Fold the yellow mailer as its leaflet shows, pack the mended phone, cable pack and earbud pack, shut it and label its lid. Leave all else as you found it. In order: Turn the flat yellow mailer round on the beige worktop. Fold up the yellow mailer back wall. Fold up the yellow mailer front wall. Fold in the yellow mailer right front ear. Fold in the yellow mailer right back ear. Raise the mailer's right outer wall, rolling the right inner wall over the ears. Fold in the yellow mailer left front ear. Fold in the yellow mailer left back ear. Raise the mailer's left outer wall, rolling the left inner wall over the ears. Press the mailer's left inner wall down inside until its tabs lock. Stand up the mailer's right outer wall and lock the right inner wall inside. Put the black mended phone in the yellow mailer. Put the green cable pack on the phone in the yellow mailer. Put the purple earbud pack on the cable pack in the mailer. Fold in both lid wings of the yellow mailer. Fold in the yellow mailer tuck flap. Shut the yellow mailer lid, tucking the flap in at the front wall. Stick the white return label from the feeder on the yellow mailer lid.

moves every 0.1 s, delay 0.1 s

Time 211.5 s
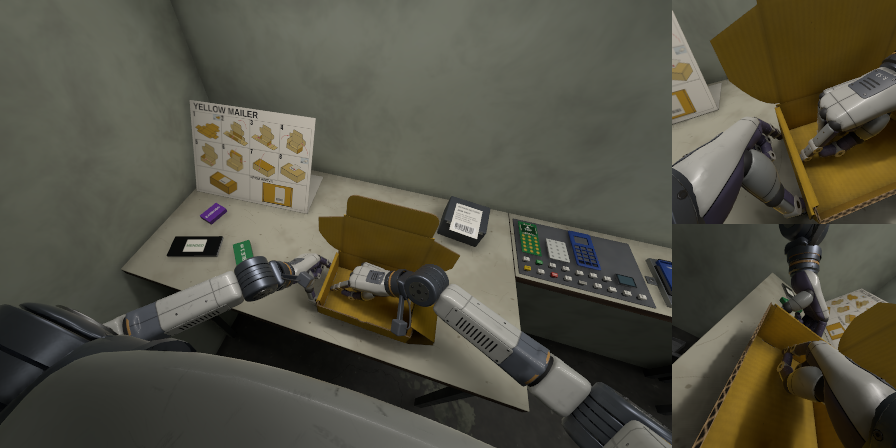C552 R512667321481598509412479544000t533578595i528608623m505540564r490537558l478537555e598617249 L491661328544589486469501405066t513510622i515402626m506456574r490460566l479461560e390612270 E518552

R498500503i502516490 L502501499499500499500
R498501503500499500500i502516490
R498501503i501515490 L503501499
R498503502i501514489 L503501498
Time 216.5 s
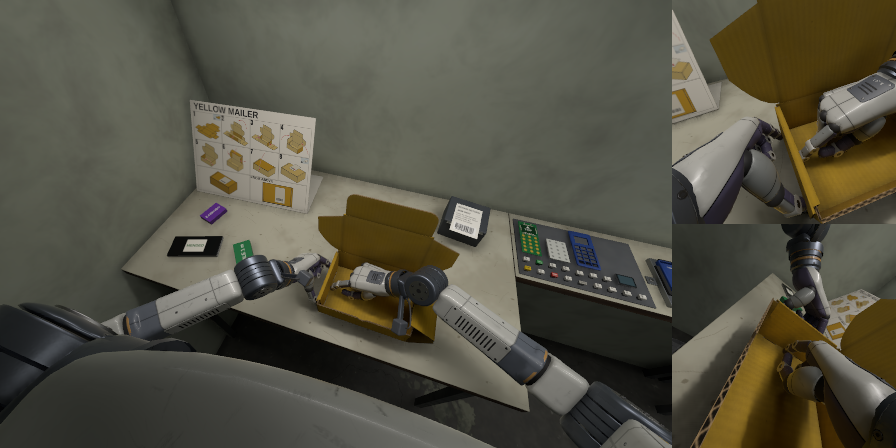C552 R512669322479597509412477543000t533578595i529610621m505540564r490537558l478537555e598617249 L491661329544589485469500405065t514509622i516403626m506456574r490460566l479461560e390612271 E518552

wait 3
R501504500500501498500 L502500500
R502504501 L502500501
R502504502499501498500 L501500502500501500500
R503504502499501498500i499500500 L500498503
R502504502 L498493504500501502500i501501500
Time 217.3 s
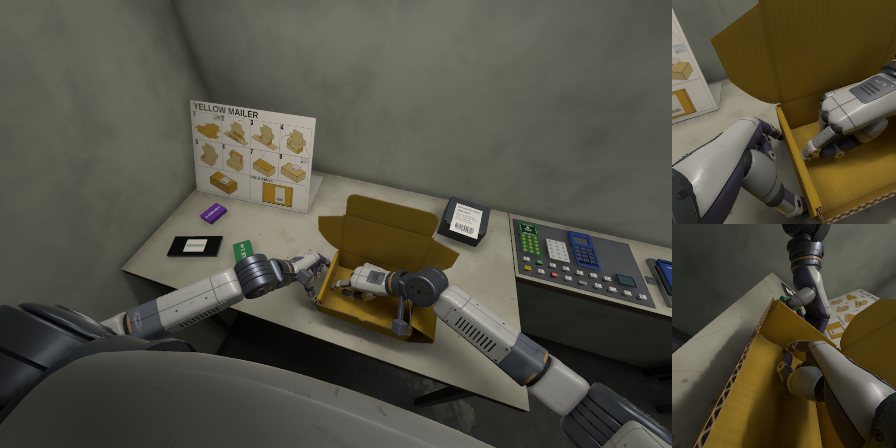C552 R512669323480597510413478544000t533578595i530610621m505540564r490537558l478537555e598617249 L491661329544589485468500405064t515509622i516404626m506456574r490460566l479461560e390611272 E518552

L495487503501501504500
R501503501i499498501 L495480502502501507500i499495499
Ri499497502 L496474501503500509500t499502501i498491498
Ri500496502 L501469500504500513500t497503501i498491498
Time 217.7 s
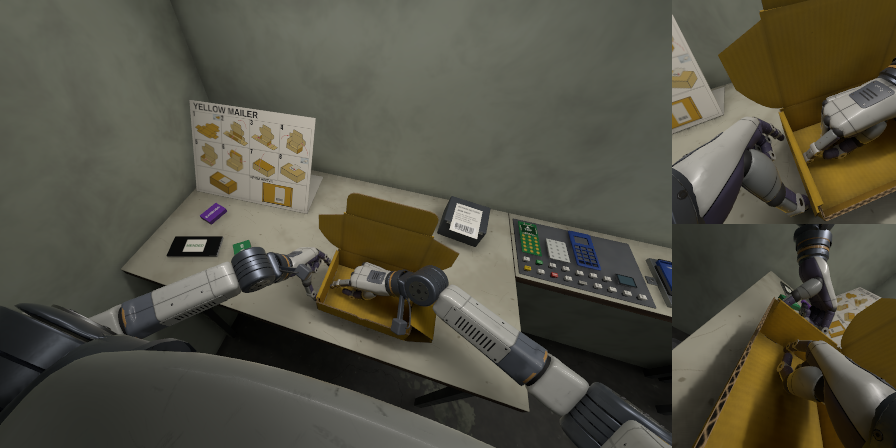C552 R513669323480598510413478544000t533578595i529613620m505540564r490537558l478537555e597617249 L489655330538592487467500406065t519509623i516402626m506456574r490460566l479461560e389610275 E518552

L506467499505500516500t497503500i499494498
Ri500496501 L514475496506500520500
L518484495507500521500
Ri500495502 L514492496505500514500
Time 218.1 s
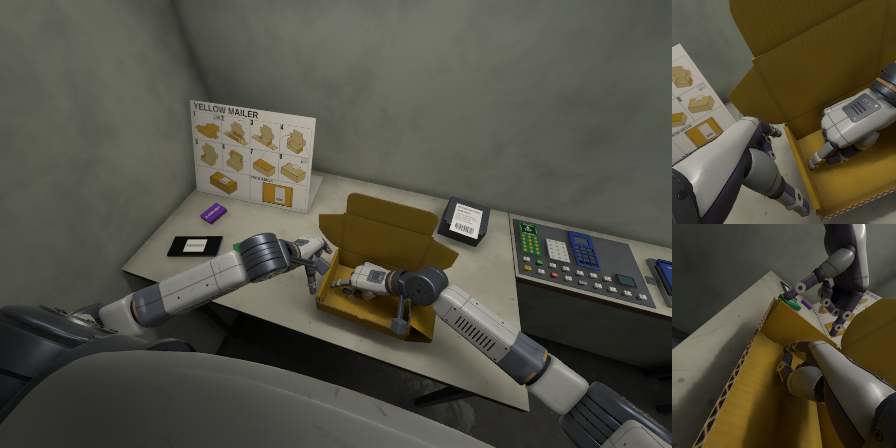C552 R513669323480598510413478544000t533578595i529613620m505540564r490537558l478537555e597617249 L491644330519598493467500406071t515512623i515396624m506456574r490460566l479461560e396614282 E518552

Ri500493503
Ri500492503
hold
Ri500493502
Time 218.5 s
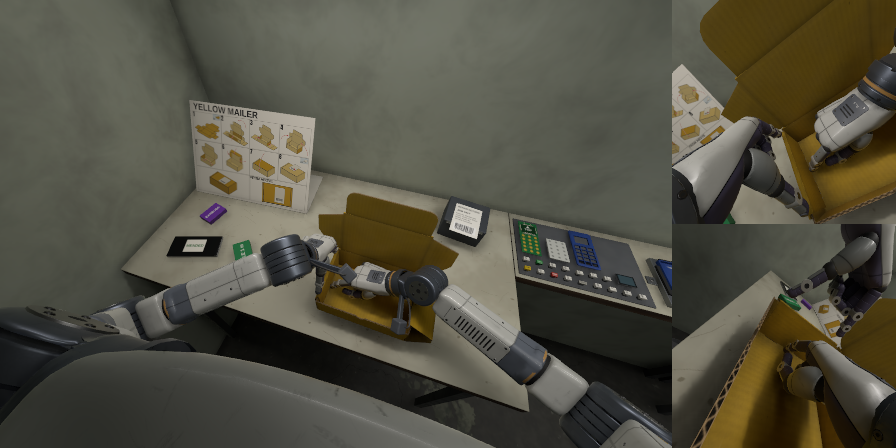C552 R513669323480598510413478544000t533578595i529611621m505540564r490537558l478537555e597617249 L494642329507600498467500405071t515512623i515397624m506456574r490460566l479461560e405618286 E518552

Ri499493502
Ri499493502
L501501500
hold
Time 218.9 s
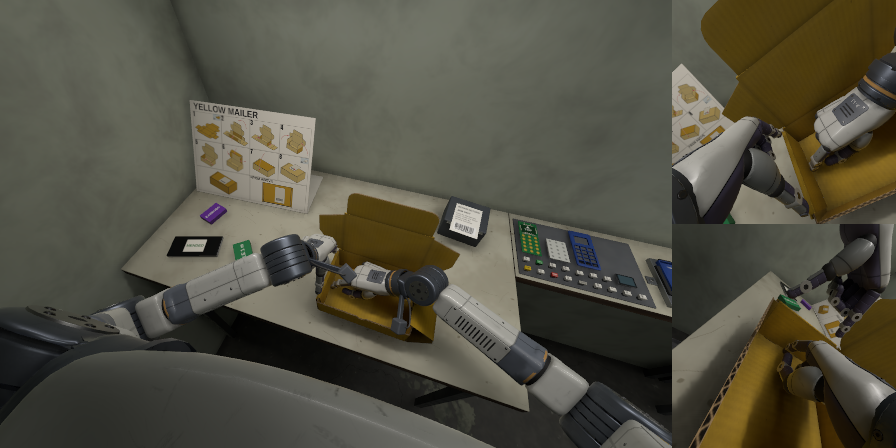C552 R512669323480597510413478544000t533578595i529610621m505540564r490537558l478537555e597617249 L493642329507600498467500405071t515512623i515397624m506456574r490460566l479461560e404618286 E518552

hold
L500500501
hold
hold
Ri499493503
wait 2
Ri499494502
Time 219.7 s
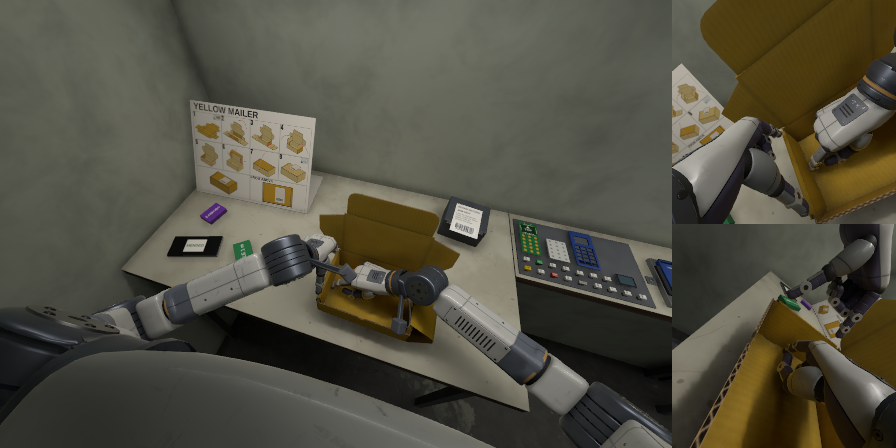C552 R513668323480597510413477544000t533578595i529610622m505540564r490537558l478537555e597617249 L494642329507600498467500405071t515512623i515396624m506456574r490460566l479461560e405618286 E518552

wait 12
L503505499500501501500
L506509498501502502500
L505510499501502502500
R502504500499501498500 L502509500
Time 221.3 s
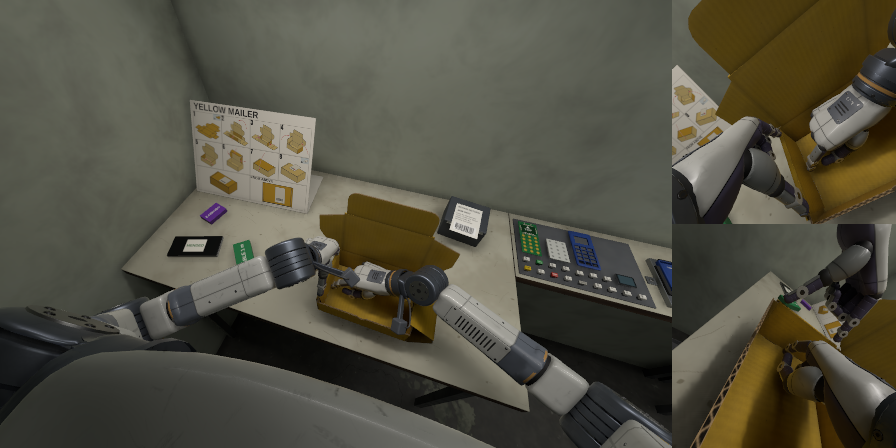C552 R513668323480597510413477544000t533578595i529610622m505540564r490537558l478537555e597617249 L495645328505600498466500406071t515512623i515396624m506456574r490460566l479461560e406619286 E518552

R501503500
R499502500i498494502
R499501500
R499501501499501499500i499495501
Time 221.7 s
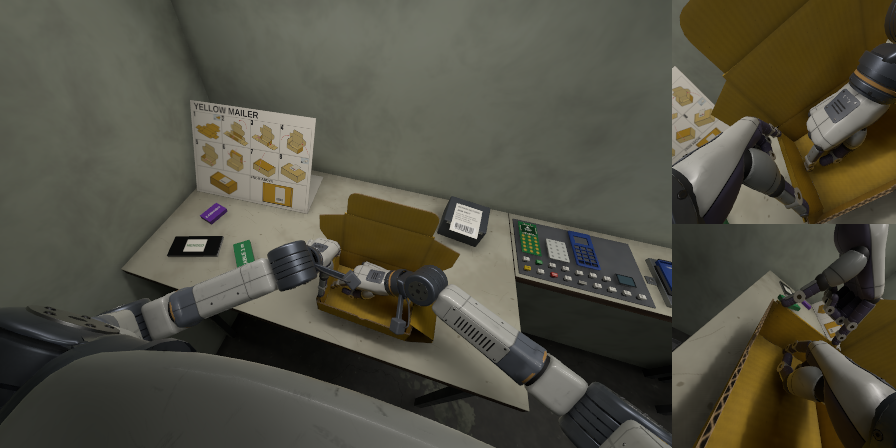C552 R512668323480598510413478545000t533578595i528608622m505540564r490537558l478537555e597617249 L495645329505600499465501406072t515513623i515395624m506456574r490460566l479461560e406619285 E518552

R498500501i499496501 Li501498499
R498500501500501499500i500497501 L499504500
R499500500 L499506500
L500508500
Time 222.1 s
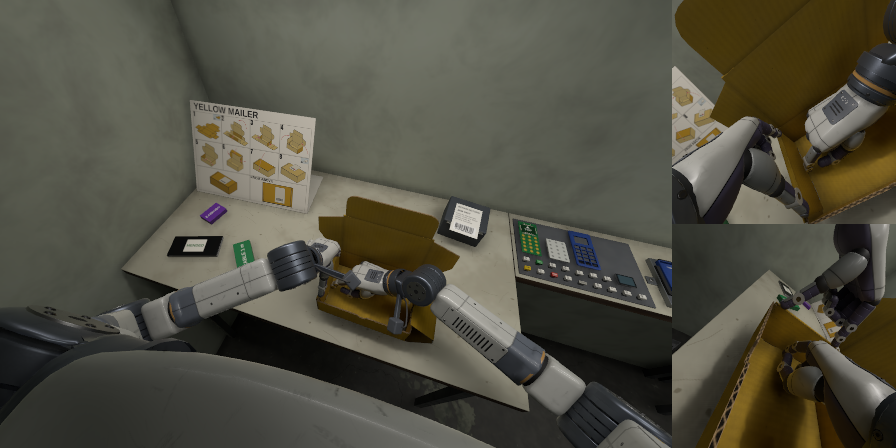C552 R511668323481598510414478546000t533578595i528606623m505540564r490537558l478537555e597617249 L495646329505600499465501406072t515513622i515396624m506456574r490460566l479461560e406619285 E518552

R500501501i500501500 L499510500i500496499
L499512500t500498500
Ri501502499 L499513500
Ri501502499 L499514500t499499500i500497499
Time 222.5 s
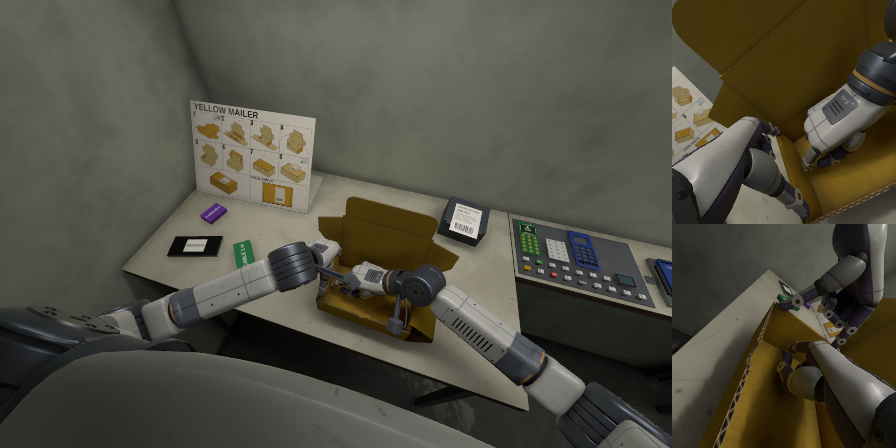C552 R511668323481598510414479546000t533578595i528607623m505540564r490537558l478537555e596618249 L496646329505600499465501406074t515514622i515394624m506456574r490460566l479461560e406619285 E518552

Ri501503499 L498516500t499500499
L498517501t499502499
Ri501500500 L497514501t499501500i501504502
L497512501i500507503
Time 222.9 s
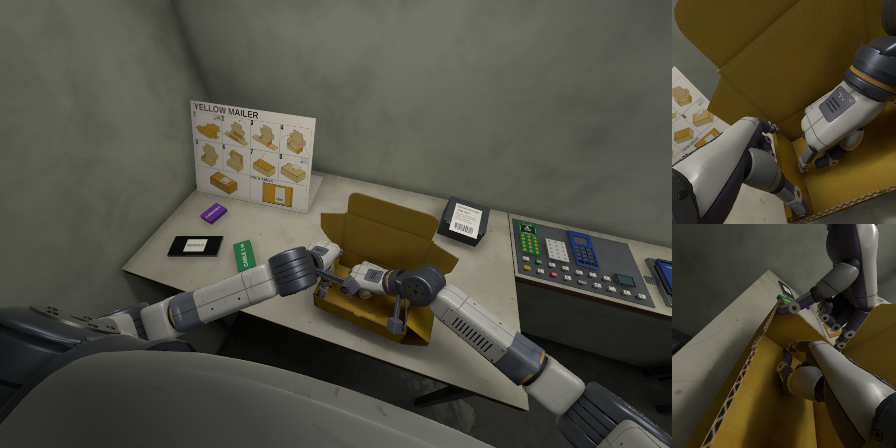C552 R511667324481598510414478546000t533578595i528611621m505540564r490537558l478537555e596618250 L496648329507600502465504406077t515513621i516386620m506456574r490460566l479461560e405619284 E518552

Lt500501500i500509504
Ri501498501 Lt500501499i500512504
Lt500502499i499513505
Lt500502499i499515506
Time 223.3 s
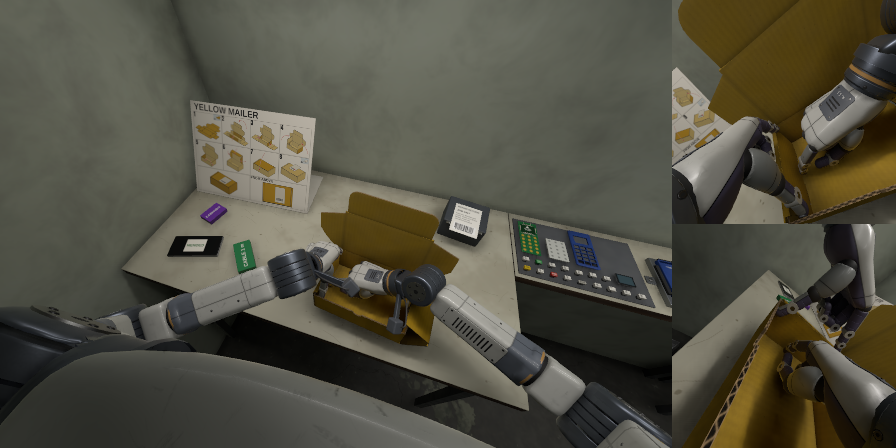C552 R511667324481598510414478546000t533578595i529611621m505540564r490537558l478537555e596618250 L496648329507600503465505407078t514514622i516386620m506456574r490460566l479461560e405619283 E518552

Ri501497501 Li499516506
R499503501499501499500 L497509501i500517506
R499503500499503499500i501497501 L497506501t501498502i500517506e502499507
R499503499500504499500 L497503500i500516505e502498509
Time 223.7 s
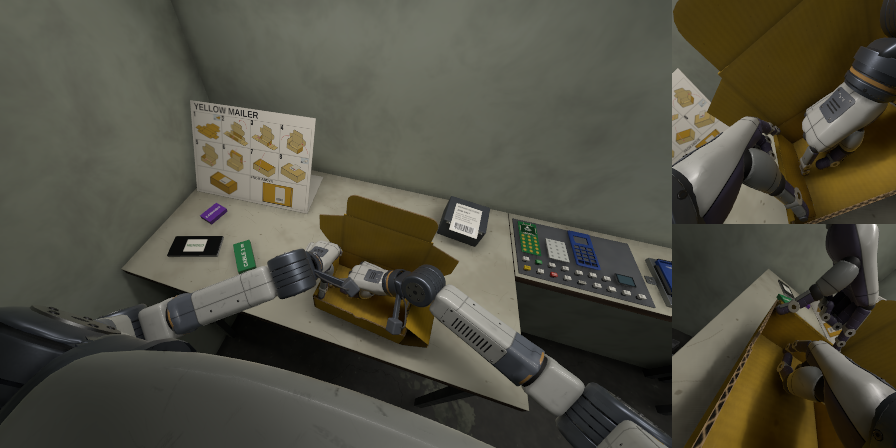C552 R511668323481598510415479548000t533578595i529610621m505540564r490537558l478537555e596618249 L496647329507600503465505407076t515515621i516392623m506456574r490460566l479461560e405619284 E518552

R499503499500504500500 L498500500i500515504e503499507
R499503499500503500500 L498497499
R499503499500502499500i499497501 L498491500i499505501
L497489501498502500500i499495499
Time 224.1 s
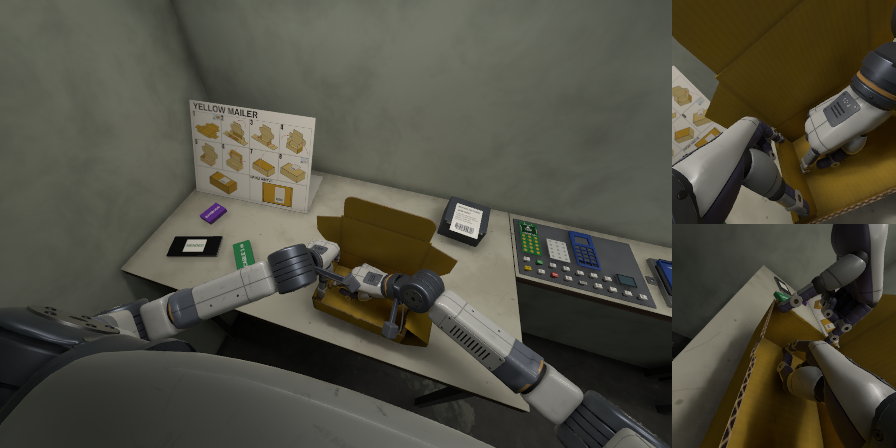C552 R511668322482598511417478551000t533578595i530611621m505540564r490537558l478537555e595619246 L495646328505600499465501406065t515513623i516411628m506456574r490460566l479461560e405618285 E518552

Ri498497501 L495492504499506500500i499488497
R501503500 L495496505499506500500i500486496
Ri499497501 Li500489497
L499500501500501500500
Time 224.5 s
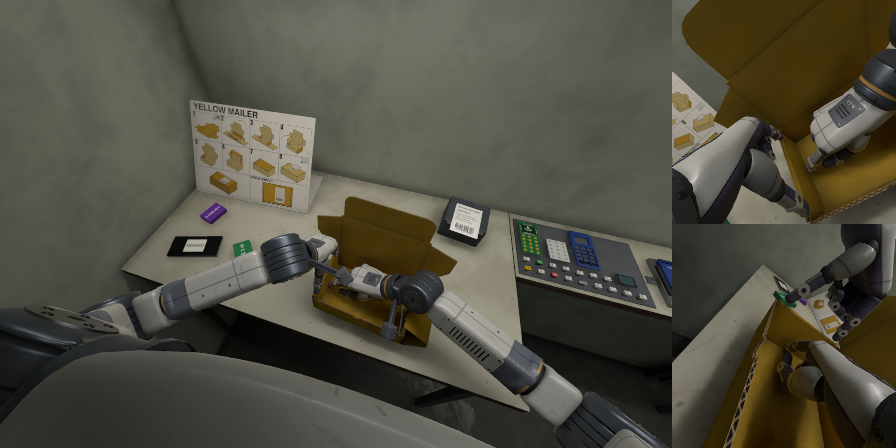C552 R511668322482598511417478552000t533578595i529611621m505540564r490537558l478537555e595619246 L494643330505600497459500409070t515513623i515400625m506456574r490460566l479461560e403616287 E518552

Ri499496502 L500500500
hold
hold
Ri500495502
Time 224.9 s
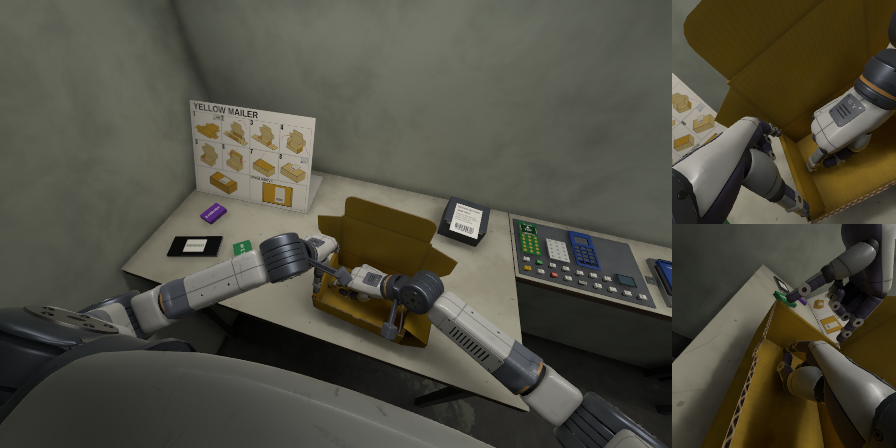C552 R510668322482598512417478552000t533578595i528611621m505540564r490537558l478537555e595619246 L493643330505600498459500409073t515513623i515395624m506456574r490460566l479461560e402616287 E518552

R501502500 L500503500
R503501499 L499507500
L499509500500499500500
R503502499 L499509500
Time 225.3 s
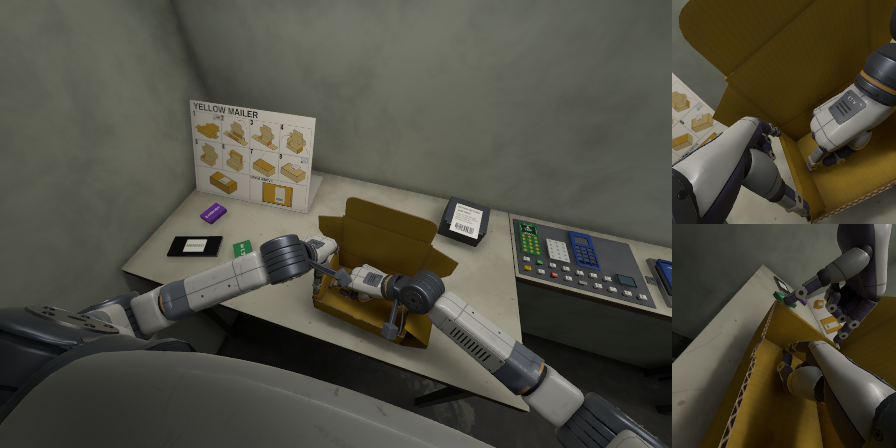C552 R511668322482598511417478552000t533578595i529610622m505540564r490537558l478537555e596619246 L493645330505600498459500409073t515513623i515395624m506456574r490460566l479461560e402616286 E518552

L500509500
Ri500496501 L499511500t500499500
L499514500t500498501
R501502501 L499517500t500497501
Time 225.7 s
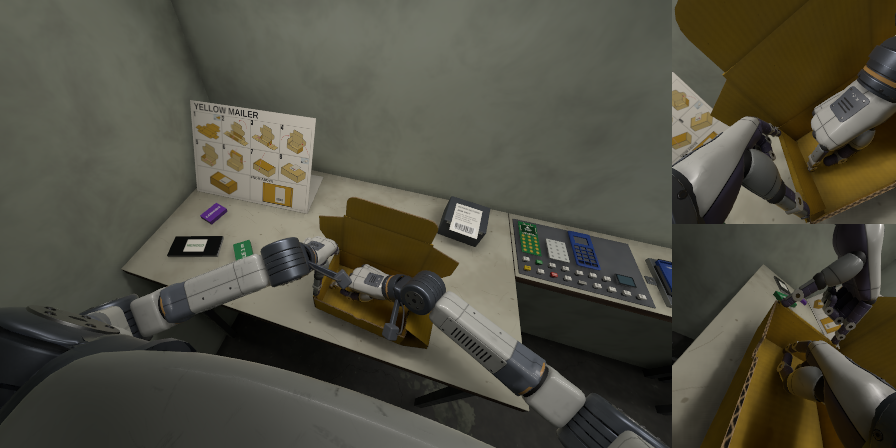C552 R511668322482598512417479552000t533578595i529610621m505540564r490537558l478537555e596619246 L493646330506600499460501409075t515515622i515394624m506456574r490460566l479461560e402616286 E518552

L499518500
R501502502499499500500 Lt501495502
Lt501494502
Lt501493502
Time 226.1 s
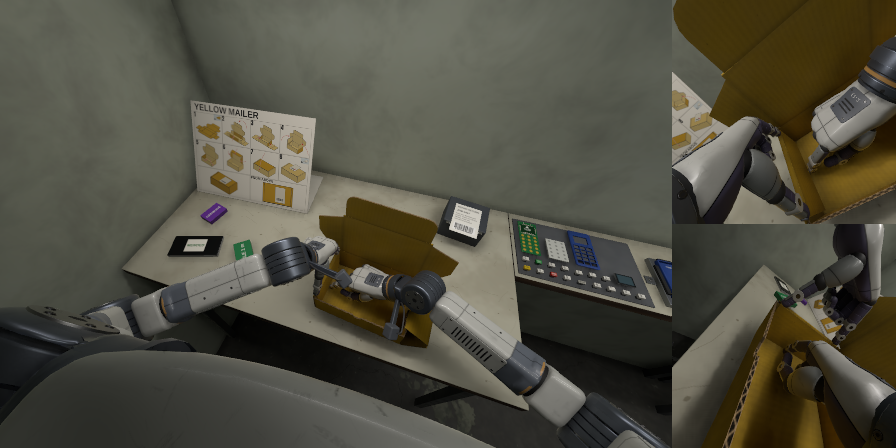C552 R512668322482598511417478551000t533578595i529610621m505540564r490537558l478537555e596619247 L494646331506600499460501409076t514516622i514394624m506456574r490460566l479461560e402616287 E518552

R500501502 Lt501492502
Lt501492503i501501501
Lt502491503i502501501
L498517500
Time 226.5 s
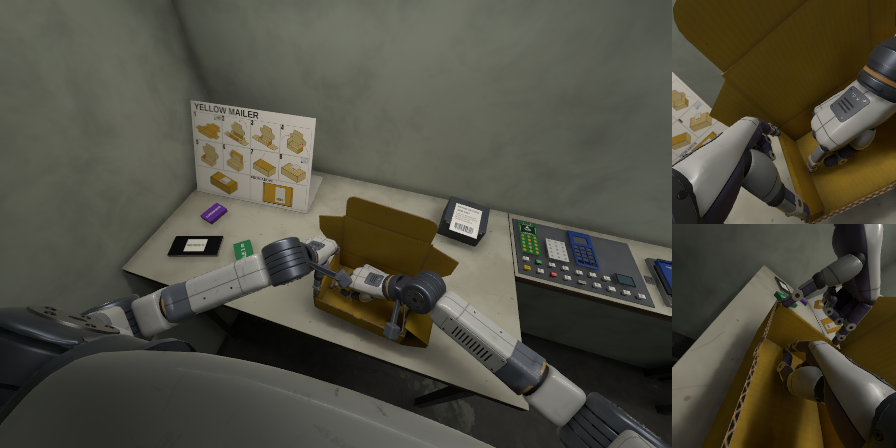C552 R512668322482598511417479551000t533578595i529610621m505540564r490537558l478537555e596619247 L494646331506600499460501409076t515515622i515394623m506456574r490460566l479461560e402616287 E518552

L498513500t502490503
L498508500
L498502501t501490503
L499498501i501502501
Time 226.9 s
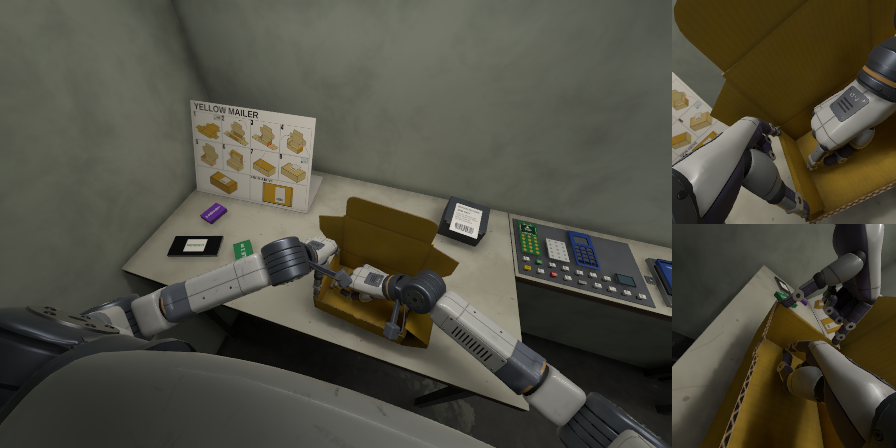C552 R511668322481598511417479551000t533578595i529609621m505540564r490537558l478537555e596619246 L493646330505600498460500408072t516512623i516394624m506456574r490460566l479461560e402616286 E518552

Ri500496501 L500493500t501492502
L500490500
L500492500t499502500i499499500
Lt499507498
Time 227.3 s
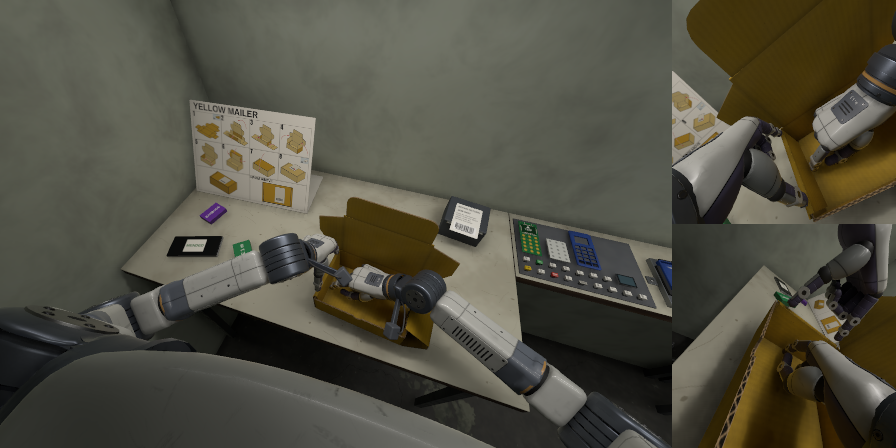C552 R511668322481598511417478551000t533578595i529608621m505540564r490537558l478537555e596619246 L493643329505600498460500408064t516505625i516396624m506456574r490460566l479461560e403616287 E518552

hold
Ri499497501 Lt499505499
hold
hold
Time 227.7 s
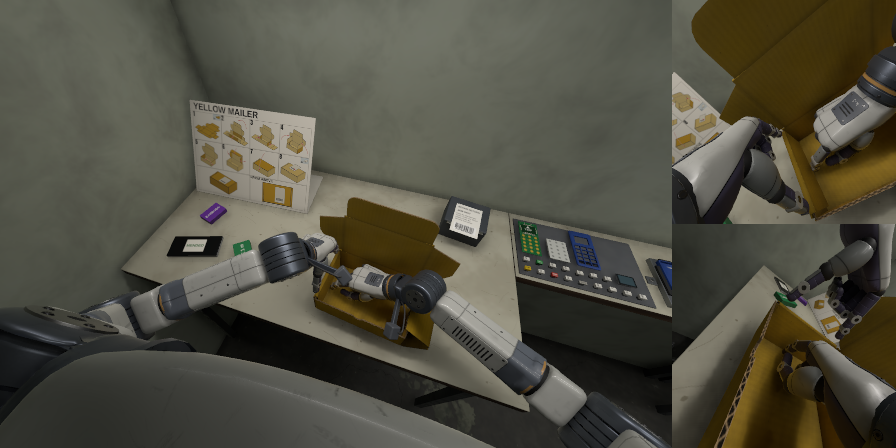C552 R511668322481598511417478551000t533578595i529608622m505540564r490537558l478537555e596619246 L493643329505600498460500408071t515512623i516397625m506456574r490460566l479461560e403616287 E518552

hold
R505494499i500498501 L501497500498500497500
R511486498500501499500 L501493500497501495500
R515478497i500501500 L496489498497505496500
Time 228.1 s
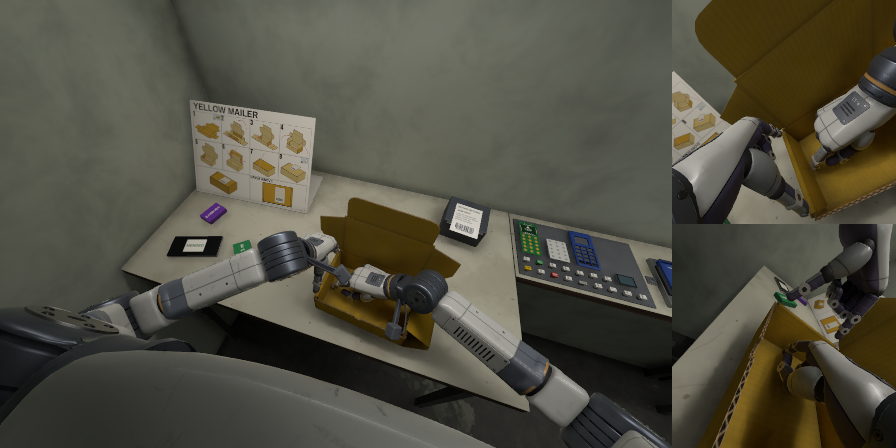C552 R513667321482598510417479551000t533578595i528606622m505540564r490537558l478537555e597619245 L493642329507600496460500408071t515512623i516397625m506456574r490460566l479461560e402616287 E518552

R515474495500499500500i500503499 L488488495498511499500
R516470492501498501500i500503499 L478486493498518504500
R518468490501498501500 L471484492498523508500
R520468488500499501500 L471483492498526509500
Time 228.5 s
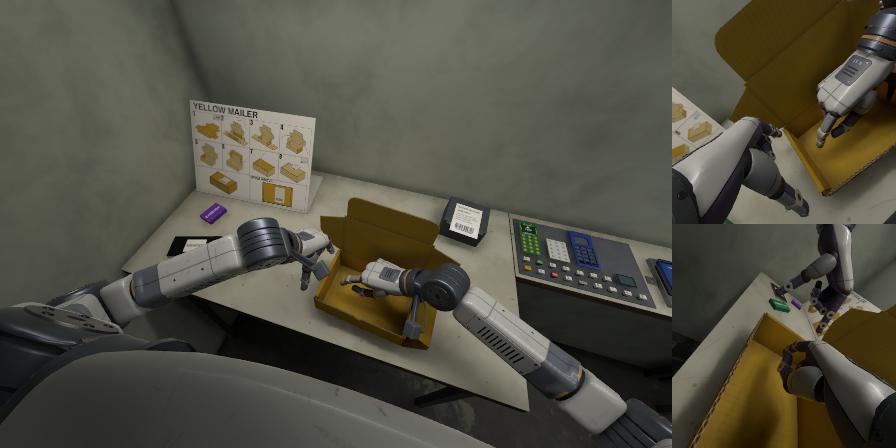C552 R520654318481598512416478550000t533578595i528609621m505540564r490537558l478537555e606613242 L486635327502600492440495420071t515512623i516397625m506456574r490460566l479461560e391604290 E518552

R523468487500501501500 L476484492498527509500
R527470483499505500500 L486486494498526509500
R532472479498510499500 L496489495498525509500
R539474475497516497500 L508492496497525508500
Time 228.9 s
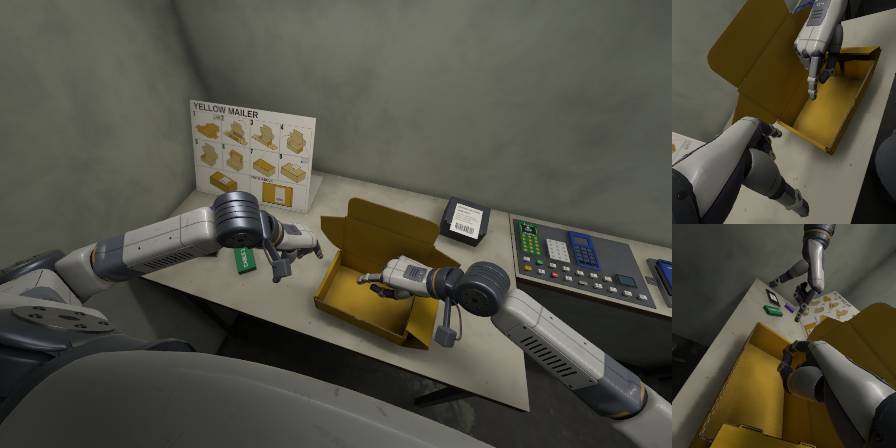C552 R531641311482598512420478556000t533578595i528609621m505540564r490537558l478537555e616606234 L478630324486599492416484448071t515512623i516397625m506456574r490460566l479461560e386593296 E518552

R544476472496521496500 L518495497497524508500
R543479472495523496500 L524496498497523507500
R541481474494524497500 L524497498497522507500
R536485479493524500500 L521498498498519506500
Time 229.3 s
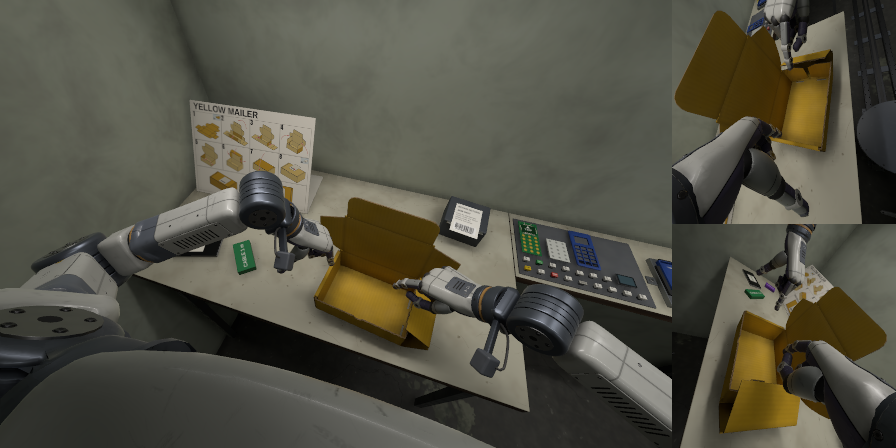C552 R549632300490599510441486579000t533578595i528609621m505540564r490537558l478537555e625595217 L486628323474596495406473478071t515512623i516397625m506456574r490460566l479461560e399598308 E518552

R531491485493523503500 L518500498499515505500
R524499492492523507500 L513502499499510503500
R519505497492523511500 L509504499499506501500
R517508500492524513500 L506505499500504500500
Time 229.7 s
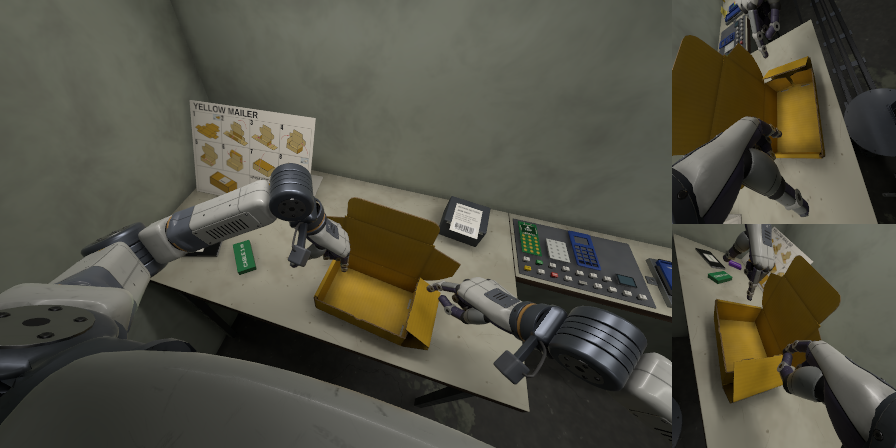C552 R558630295485599504467491594000t533578595i528609621m505540564r490537558l478537555e629588209 L491628323468595498405468494071t515512623i516397625m506456574r490460566l479461560e406599312 E518552

R517508500494524514500 L506504499500504501500
R517508499495523515500 L507504500500505501500
R517509498497523515500 L507504500500505501500
R517509498498523515500 L507504499500504501500
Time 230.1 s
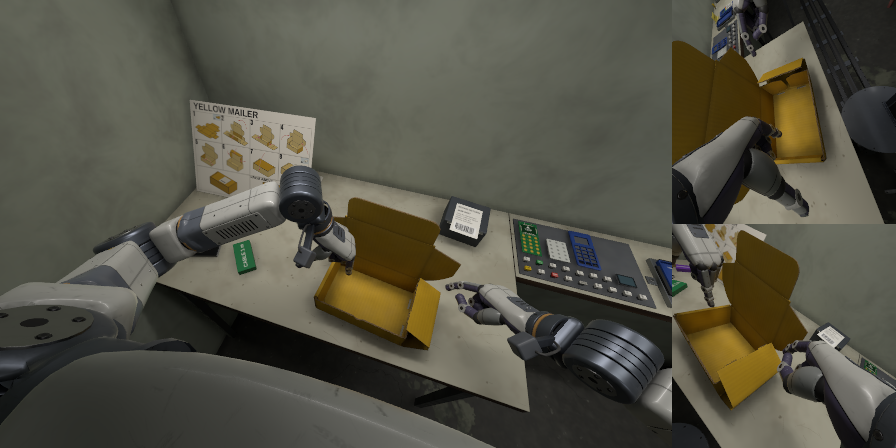C552 R566633295464593505505496600000t533578595i528609621m505540564r490537558l478537555e629583199 L494630322467594500406467501071t515512623i516397625m506456574r490460566l479461560e411601314 E518552

R516509498500523515500 L506504499500504501500
R516509497501523515500 L506504499500504501500
R514509497502521514500 L506504499500504500500
R509505498502514509500e494501485 L505502500
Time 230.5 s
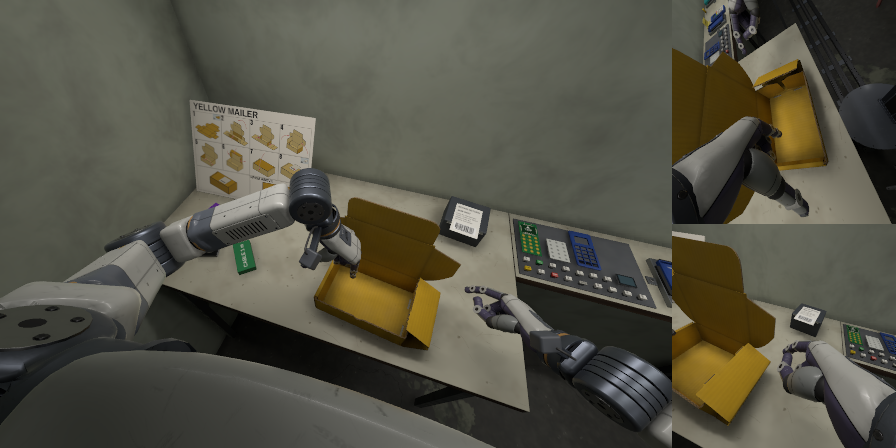C552 R571637294449584520536500593000t533578595i528609621m505540564r490537558l478537555e627581190 L497631322466594502406466506071t515512623i516397625m506456574r490460566l479461560e414602315 E518552

R504502500501506504500e498500494 L502501500500501500500
hold
hold
R499500500
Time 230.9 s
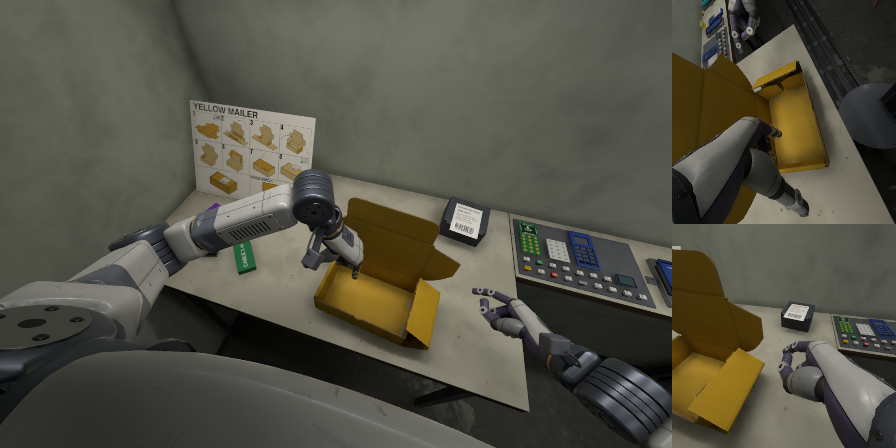C552 R572637294448582524541500591000t533578595i528609621m505540564r490537558l478537555e626581188 L497632322466594502406466507071t515512623i516397625m506456574r490460566l479461560e414602315 E518552

hold
hold
L499499499
R500500500
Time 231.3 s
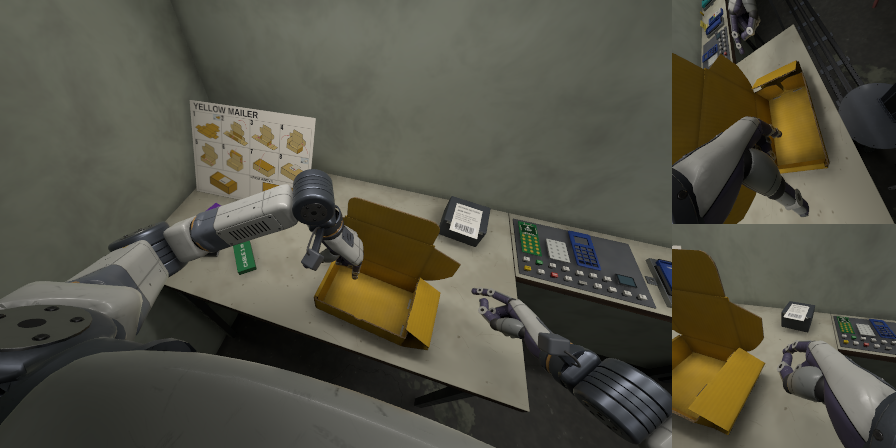C552 R572637294448582523541500591000t533578595i528609621m505540564r490537558l478537555e626582189 L497631322466594502406466507071t515512623i516397625m506456574r490460566l479461560e414602315 E518552

hold
hold
Lt505497501i500495498m500500501
Lt534476502i502488495m499501515r500501507l500500501
Lt557446489i506472485m498471546r498493532l500500514
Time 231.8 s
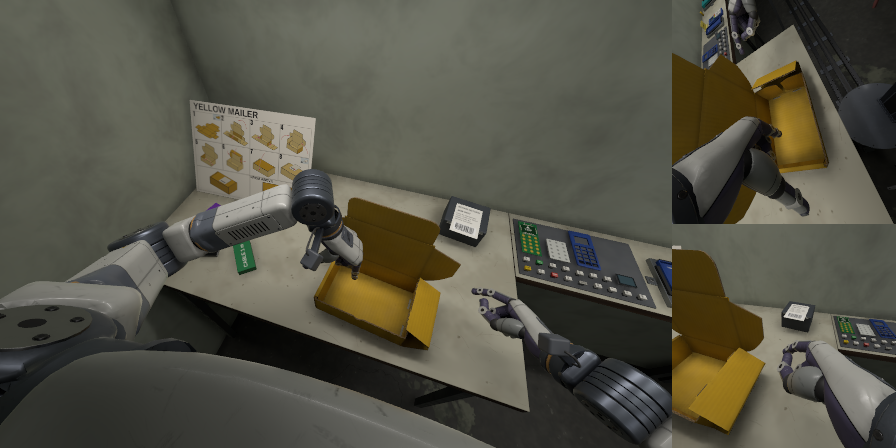C552 R572637294448582523541500591000t533578595i528609621m505540564r490537558l478537555e626582188 L497631322466594502406466507067t524508625i516394624m506457578r490460567l479461560e414602315 E518552

Lt554419469i509465476m497419544r494453553l493478540
Lt517411453i509471477m499398515r491408534l481435537
Lt488434461i506483483m500421487r490406502l479423514
Li503493492r499443483l486441490
